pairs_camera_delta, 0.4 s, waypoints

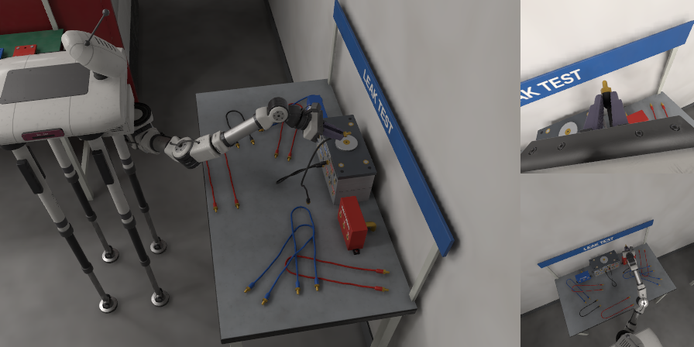R 260 -129 1598, 91 32 27, -8 76 -65, 14. Base. Camera 1621, -2 -64 -76

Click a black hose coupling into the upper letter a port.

position x=+6 y=-11 z=-8 rotation rx=-0.3 ry=-2.1 rz=-3.5 grip=-7 | base forward=+0 left=+0 turn_left=+0.0
